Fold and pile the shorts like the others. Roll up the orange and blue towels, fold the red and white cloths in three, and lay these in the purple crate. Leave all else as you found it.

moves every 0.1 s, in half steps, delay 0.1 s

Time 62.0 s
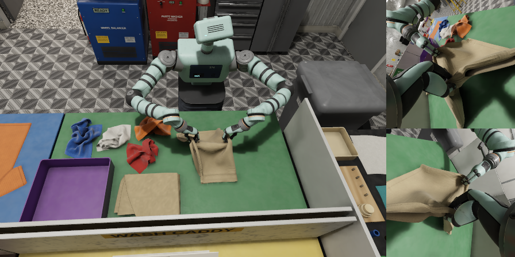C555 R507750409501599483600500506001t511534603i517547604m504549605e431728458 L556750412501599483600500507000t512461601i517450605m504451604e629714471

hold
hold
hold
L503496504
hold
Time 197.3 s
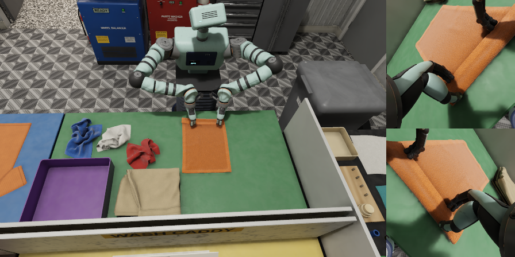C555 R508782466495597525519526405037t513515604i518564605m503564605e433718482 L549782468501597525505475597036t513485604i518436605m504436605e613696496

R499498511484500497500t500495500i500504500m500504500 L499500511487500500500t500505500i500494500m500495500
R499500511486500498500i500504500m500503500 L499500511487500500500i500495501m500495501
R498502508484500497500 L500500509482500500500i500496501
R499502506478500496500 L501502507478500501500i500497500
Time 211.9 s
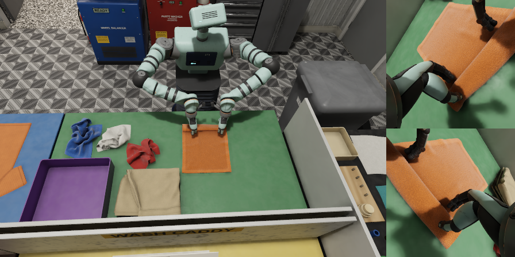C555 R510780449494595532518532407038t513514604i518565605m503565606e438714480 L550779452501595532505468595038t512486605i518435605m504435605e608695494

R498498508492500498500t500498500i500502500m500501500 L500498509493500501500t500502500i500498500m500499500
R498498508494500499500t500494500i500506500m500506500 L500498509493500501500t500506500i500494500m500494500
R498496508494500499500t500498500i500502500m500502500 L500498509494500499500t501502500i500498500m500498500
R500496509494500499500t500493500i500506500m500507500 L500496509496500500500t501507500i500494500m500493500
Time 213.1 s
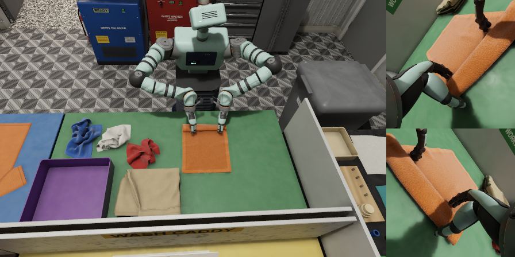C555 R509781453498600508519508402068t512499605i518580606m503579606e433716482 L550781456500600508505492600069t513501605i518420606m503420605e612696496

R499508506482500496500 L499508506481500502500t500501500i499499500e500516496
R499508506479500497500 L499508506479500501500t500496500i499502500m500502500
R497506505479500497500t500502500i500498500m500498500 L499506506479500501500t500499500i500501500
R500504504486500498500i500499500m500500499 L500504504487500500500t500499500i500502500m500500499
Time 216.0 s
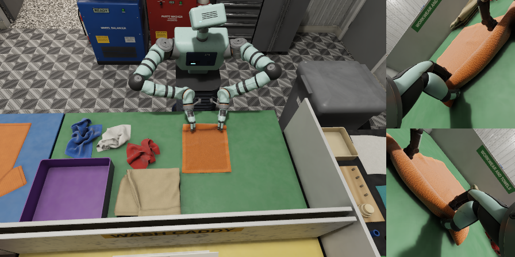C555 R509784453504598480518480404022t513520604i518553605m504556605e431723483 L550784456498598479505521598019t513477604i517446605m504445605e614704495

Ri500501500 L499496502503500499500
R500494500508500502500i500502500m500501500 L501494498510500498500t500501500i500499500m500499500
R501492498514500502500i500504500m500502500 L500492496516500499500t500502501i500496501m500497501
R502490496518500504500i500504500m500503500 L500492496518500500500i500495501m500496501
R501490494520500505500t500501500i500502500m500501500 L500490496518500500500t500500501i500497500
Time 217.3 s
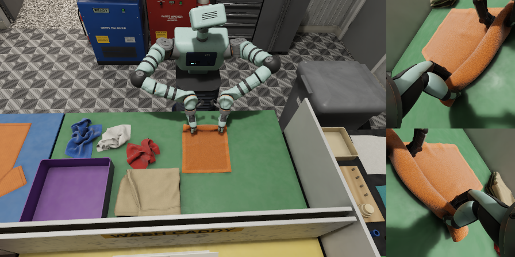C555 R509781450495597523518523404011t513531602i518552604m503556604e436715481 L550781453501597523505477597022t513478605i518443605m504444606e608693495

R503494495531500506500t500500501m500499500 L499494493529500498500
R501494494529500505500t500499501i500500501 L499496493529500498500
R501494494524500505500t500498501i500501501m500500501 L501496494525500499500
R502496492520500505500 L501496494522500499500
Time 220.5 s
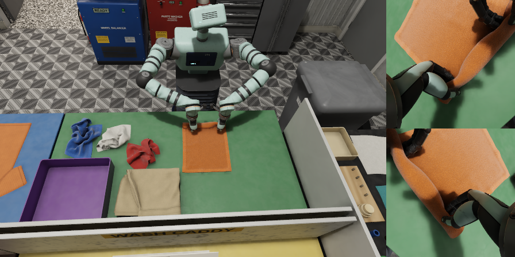C555 R509781456489581557515558420014t513527604i518553606m503553605e443714479 L550781459503581558505442581015t513475605i518447606m503447605e604697492

R500498509t500499500
hold
hold
hold
R498494504504500500500t500497500i500503500m500503500 L498496504504500500500t500503500i500497500m500496500
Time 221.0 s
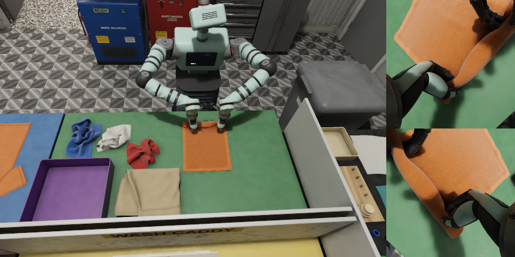C555 R509781457489581557515558420015t513526604i518553606m503553605e443714479 L550781460503581558505442581015t513475605i518447606m503447605e604696492

R499494506506500501500 L498494504507500499500t500502500i500498500m500498500
R500494504506500501500t500494500i500505500m500505500 L500492504t500505500i500495500m500495500
R500492504502500501500t500498500i500502500m500502500 L499492506t500502500i500499500m500499500
R498492508489500499500t500495500i500505500m500505500 L500494509491500500500t500505500i500495500m500495500e500486504
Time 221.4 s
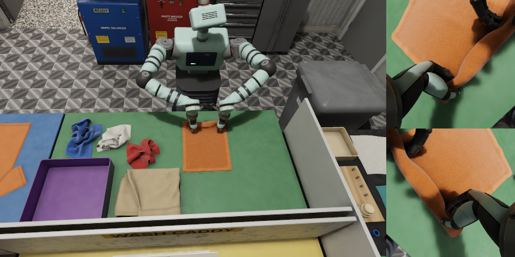C555 R509781458489579560515561423022t513522604i518556606m503557605e443714479 L550780460503579561504439579021t513477605i518444606m503444605e604697492

R498494510478500496500t500498500i500502500m500502500 L501496512479500501500t500501500i500499500m500499500e505478509
R499496513474500494500t500495500i500505500m500505500 L499494513475500501500t500506500i500494500m500494500e513484510
R499496513476500495500t500498500i500502500m500502500 L499496513475500501500t500501500i500499500m500499500e509486509
R499498511479500497500t500494500i500505500m500505500 L499496511477500502500t500506500i500494500m500494500e507486508
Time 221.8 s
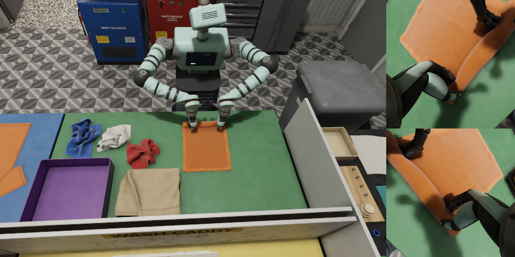C555 R509780459491586549516550415029t513518604i518560606m503561605e439712480 L550780462503586551505449586028t513481605i518440606m503440605e605692494

R499498511482500496500t500498500i500502500m500501500 L500498509481500502500t500501500i500499500m500499500e506494505
R499498511484500497500t500494500i500506500m500506500e490496502 L500500509484500501500t500506500i500494500m500494500
R498496508484500497500e494492504 L500496509484500501500t500505500m500495500
R499500511482500496500 L501498512482500500500
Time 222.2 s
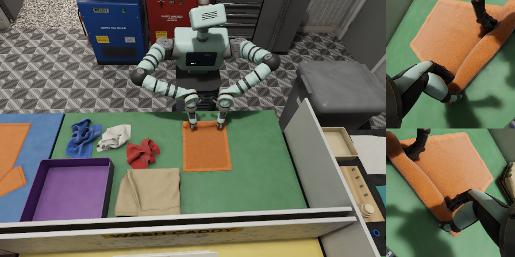C555 R509780461493593536518537409038t512514604i518565606m503565605e436711481 L549780463502593537505463593036t512485605i518436606m503436605e607690496

R499500511480500495500m500501500 L499500511479500501500t500501500i500500499m500499500
R498502508479500497500 L500502509478500501500t500502500i500499500m500499500
R499502506479500497500t500499500i500501500m500501500 L501502507478500501500i500498500m500499500
R499502506479500497500 L501504507479500501500
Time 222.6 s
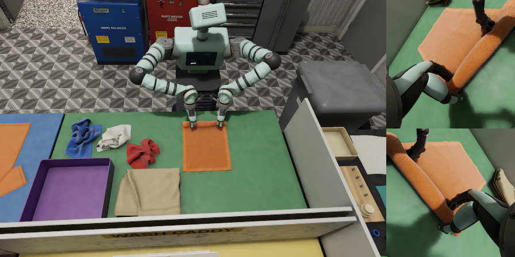C555 R509781462496597522518522404045t512511604i518568606m503568605e434711482 L549781464501598522506478597044t512489605i518433605m503432605e608689496

R499502506479500497500t500498500 L501504507479500501500t500502500i500498500m500499500
R499502506479500497500m500501500 L500502509479500501500m500499500
R498502508479500497500t500501500i500499500m500499500 L498502508479500501500t500499500i500501500m500501500
R499504506478500496500t500501500 L500504504478500501500m500501500
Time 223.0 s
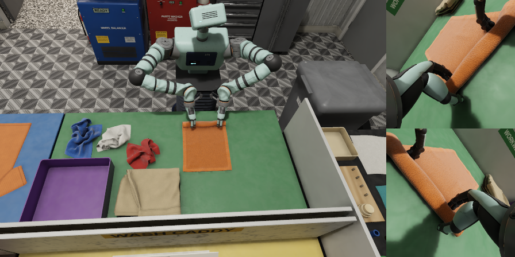C555 R509782462498600506519507402047t512509604i518569606m503569605e433713482 L550782465500600506506494600048t512491605i518430606m503431605e610692496

R498506504476500495500t500502500i500498500m500498500 L501504503476500500500i500502500m500502500
R499506502474500494500t501504500i500498500 L501504503473500501500t501498500i500502500
R499504502474500494500t500502500m500498500 L499504502472500502500t501493499i500505499m500503499e496530489
R500500500482500496500t500502500i500498500 L500502500481500502500t500496500i500503500m500503500
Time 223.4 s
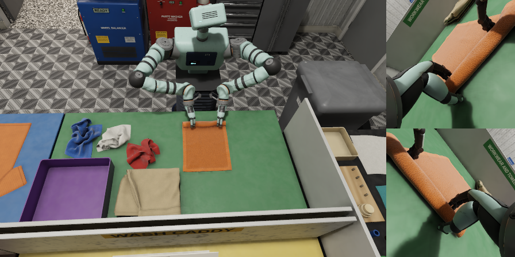C555 R508784462502599488519488403044t513511604i518567606m503568605e433718482 L550783465500599488506512599045t512489605i518432606m503432605e610697494

R501498498492500498500t500506499i500495499m500497499 L500498500491500500500t500497500i500503500
R502498496494500499500t501511499i500493499m500496499 L500500496496500500500t500493499i500505500m500504500
R500498496t501508499i500495499 L501500494496500500500
R500498496496500500500t500509499i500494499m500495500 L501500494496500500500t501490498i500506499m500505499
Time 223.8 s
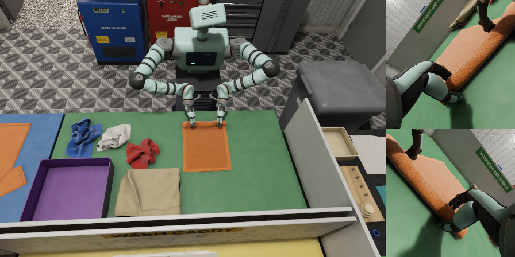C555 R509784461504598479518478404034t513517604i518562605m503565605e433721482 L549784464499598479506521598035t513484604i518437605m503436605e610700494

R502496496496500500500t500507499i500495499m500495500 L500498496496500500500t501491499i500506499m500505500
R501496498502500501500t500506499i500495500 L501494498503500499500i500506499m500504500
R500494496512500503500t500505500i500496500m500496500 L502492496512500499500t500495499i500505499m500504499
R501492494518500504500t500504500i500496500m500496500 L500494496518500500500t500496499i500504499m500504499
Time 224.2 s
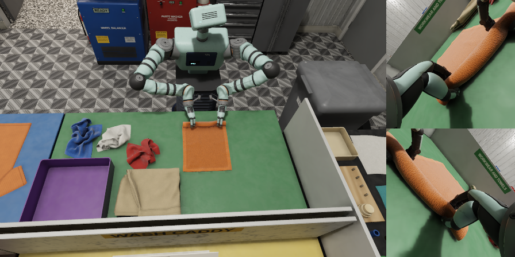C555 R509784460504597478518477404019t513526603i518556604m503559605e433721482 L550784462499597477506523597018t514474603i518444604m503441605e610700494

R501492494521500503500t500504499i500495499m500496499e503472499 L499494493521498499500t500496499i500504500m500504500
R501494494522500504500t500504499i500495499m500496499 L499492493523500498500
R501494494524500505500t500504499 L499492493525500499500t500497500i500503500m500502500
R500492496522500504500m500497500 L500492496522500499500t500496499i500504499m500503499
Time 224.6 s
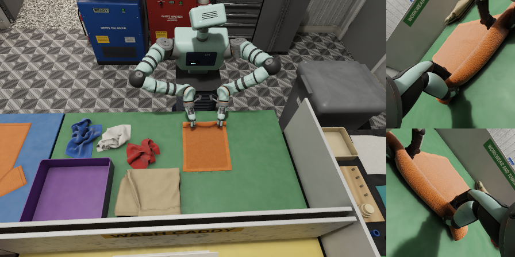C555 R509783459501600493519493402011t514530602i518552604m503555604e433716482 L550783461500600493506507600011t514470602i518448604m503446604e610695495

R500492496521500503500t500504499i499497499 L500494496521500499500e490478502
R500494496519500502500m500498500 L502494496521500499500
R501496498519500502500t500505499i500497500m500498500 L499494497521500499500t499496499m500502500
R501496498520500505500i500497500 L499496497521500499500
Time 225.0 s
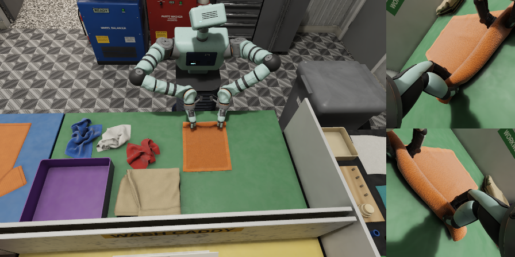C555 R509782458498600509519509402009t513530603i517551604m503553604e434712482 L550782460500600510505490599008t514469602i518450604m503448604e608690496

R500494496520500505500i500496500m500498500 L500496496521500499500i499503499
R502494496522500504500t500505499m500497500 L502496496521500499500i499504499m500502500
R502496496522500504500t500506498i500495498m500497499 L500494496522500499500t500496499
R500496496522500504500m500497499 L500494496523500498500
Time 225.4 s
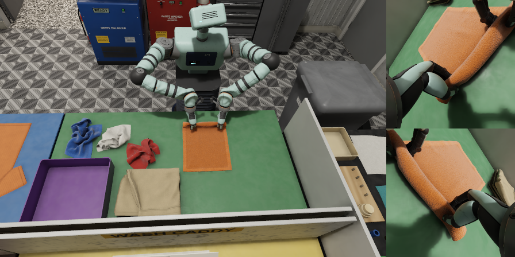C555 R509782457495597525518526405008t513531603i518550605m503552605e436711481 L550782460501597525505475597007t514469602i517450604m503449604e606689495

R500496496522500504500t501506498i500496499 L499496497523500498500t500495499
R500496496524500505500 L499498497525500499500
R501496498522500504500t501507498i500496499m500497499 L499496497522500499500i500504499
R500496500514500502500 L500496500513500500500t500494498m500502499
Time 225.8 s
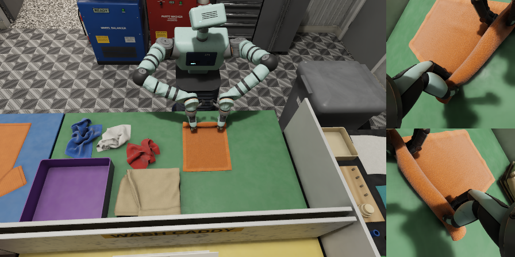C555 R509782456492590542517543411007t513531603i518549604m503551604e439711480 L550782459502590543505457590007t514469603i517450604m503450604e603690494

Rt501506499
Rt500505499i499497500m500498500 Li500504499
Rt500504499i499498500 Lm500502500
Rt500503499
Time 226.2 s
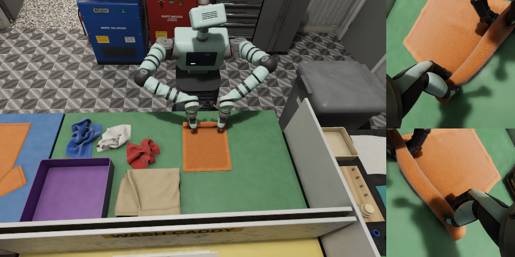C555 R509781456491587548517549414006t513530604i518549605m503550604e441711480 L550781459502588548505452587006t514469603i517451604m503450604e603691493

Rt500502500
R500498500i500499500m500499500 L502498501i500504499
R501498494496500500500t500501500 L501498494496500500500t500496499i500503500m500501500
R501496489489500499500t500498500i500502500m500502500 L501496489491500500500t499501500i500499500m500498500
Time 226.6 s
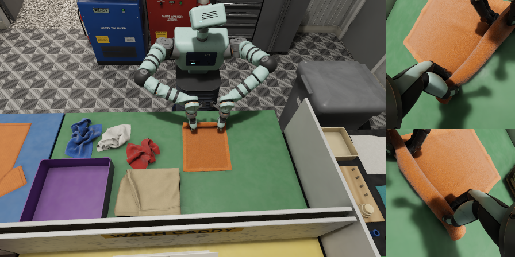C555 R509782456491588548517548414007t513530604i517549605m503550605e441711480 L550781458502588548505452588006t514469603i517451604m503450605e603691493

R500496487490500498500t500496500i500503500m500503500 L501496487491500500500t499504501i500497501m500497501
R501496485490500498500t500497500 L502496486491500500500t499505501i501495501m500496501
R501496485492500498500t500497500i500503500m500502500 L501496485491500500500t499505501
R500496487492500498500m500502500 L501496485491500500500i500498500
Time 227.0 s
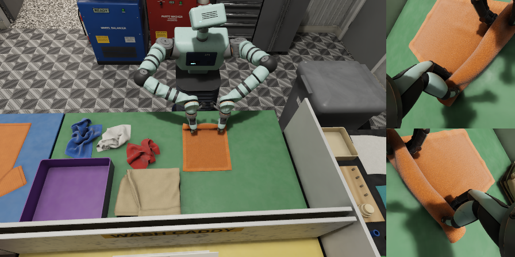C555 R509781452492591541517542411014t512526604i517552605m503553605e440711480 L550781455502591542505458591014t513474604i518447605m503447606e603691493

R501496487487500499500 L501496487488500501500t500501500
R501498489486500498500 L502498490486500502500
R500498491486500498500 L502498490484500501500e497494501
R500496491486500498500t500499500i500501500 L501498489485500499500t500501500m500499500
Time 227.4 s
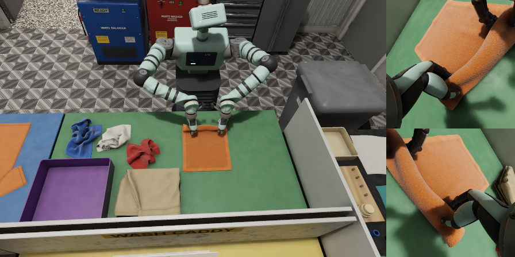C555 R510782449494594533518534407017t512525604i517554605m503554605e440711480 L550781451501594533505467594017t513476604i518446605m503446606e603691493

R501496489486500496500 L501496489487500500500
R501496489486500496500m500501500 L500496491487500500500i500499500
R500498491486500498500 L502498492487500500500
R500498491487500499500 L502498492488500501500
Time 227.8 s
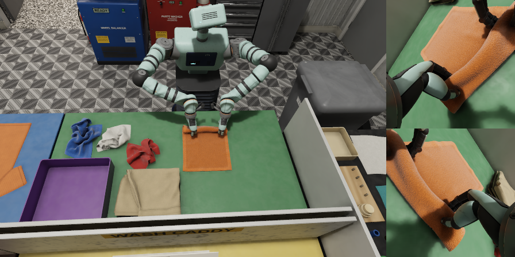C555 R510782445496597523519523405018t512524604i517555605m503555605e438712480 L550782448502597523505477597019t513476604i518445605m503445606e603690494

L501496494493500501500
R500496500
hold
hold
hold
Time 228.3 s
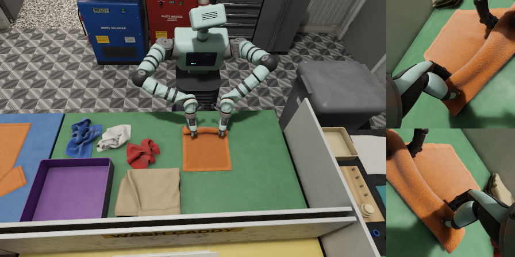C555 R510782444496598519519519404018t512524604i517555605m503555605e438713480 L551781447501598519505481598019t513476604i518445605m503445606e603690494

R500494500512500503500t500497500i500503500m500502500 L499494502512500499500t500502500i500498500m500497500
R501492498524500505500 L500492500525500499500
R503490499527500504500t500494500i500506500m500506500 L499490497527500499500t500506500i500495500m500494500
R503490499522500504500t500498500i500502500m500502500 L500490500523500498500t500502500i500498500m500499500
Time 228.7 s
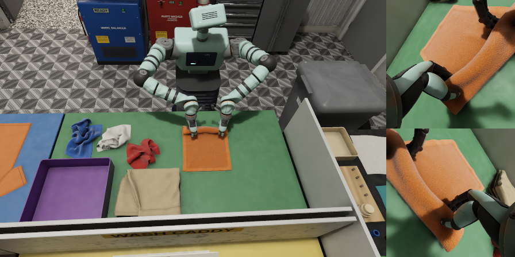C555 R510781444494595530518531407023t512521604i517557605m503557605e440712480 L551781447502595531505469595023t512478604i518443605m503442606e602690493

R500488500520500505500t501494500i500506500m501506500 L500490500521500499500t500506500i500494500m500494500
R499488502514500502500t501498500i500502500m501502500 L499490502516500499500t500502500i500498500m500499500
R499492506500500500500t500493500i500506500m500507500 L499490506500500500500t500507500i500493500m500494499
R499494511486500498500t500498500i500502500m500502500 L499492511484500501500t500502500i500499500m500499499
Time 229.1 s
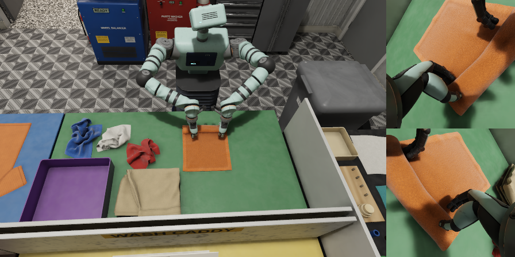C555 R510779444492590542517543411033t513517604i517562605m504562605e443712479 L551779447502590543505457590032t512483604i518438605m503438606e601692492

R498494514480500495500t500493500i500506500m500506500 L499494515479500501500t500506500i500494500m500494500
R499494513482500496500t500498500i500502500m500501500 L499496515482500500500t500502500i500499500m500498500e498480508
R499496511483500499500t500493500i500506500m500506500 L499494511484500501500t501507500i500493500m500493500e499484506
R498496510484500497500t500498500i500502500m500502500 L500496509484500501500t501502500i500498500m500498500e500490504
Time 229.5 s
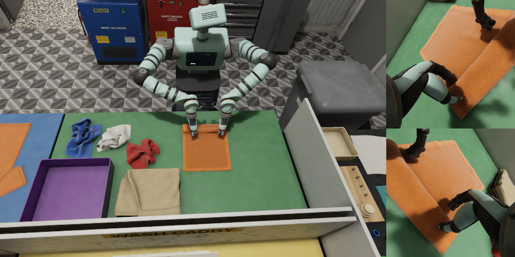C555 R510779446494595529518530406043t513512605i517567605m504567605e440710480 L550778449501595530505470595042t512488605i518434606m503433605e602688494

R499496511486500498500t500493500i500506500m500507500 L501498512485500499500t500506500i500494500m500494500
R499496511487500499500t500498500i500502500m500502500e495494502 L499496511487500500500t500502500i500498500m500498500
R499494511488500497500t500493500i500507500m500507500 L499494511488500501500t500507500i500493500m500493500
R499496511488500497500t500497500i500503500m500502500 L501496512488500501500t500503500i500498500m501498500
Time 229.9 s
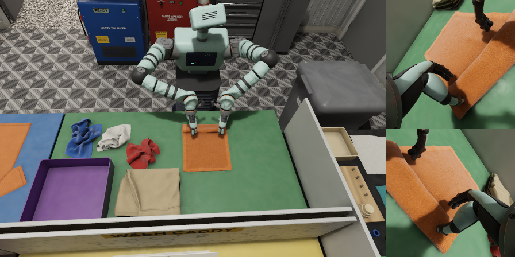C555 R510778447496598519519519404053t512506605i518572605m503572605e437709481 L550778450501598519505481598052t513493605i518428606m503428605e602685495

R499498511486500498500t500493500i500507500m500506500 L499498511487500500500t500507500i500493500m501493500
R500500509484500497500t500497500i500503500m500503500 L500502509482500500500t500503500i500497500m500497500
R500502509482500496500t500495500i500504500m500505500 L500502509479500501500t500506500i500495500m500495500
R498502508479500497500i500503500m500504500 L500502509479500501500t500504500
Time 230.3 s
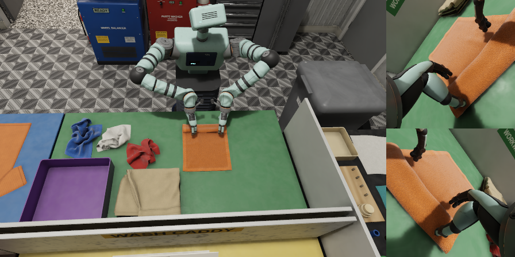C555 R510779449499600508519508402065t512500605i518578606m503578605e435709482 L550779451501600507506493600064t513499605i518422606m504422605e604685496

R498504510473502496500t500495500i500505500m500505500 L501504512475500501500t500506500i500495500m500494500
R499508513469500494500t500499500i500501500m500502500 L500506513469500501500t500502500i500498500m500498500
R499506511469500494500 L499508511468500503500
R498506508471500495500m500498500 L499508506472500502500t500498500i500501500m500502500
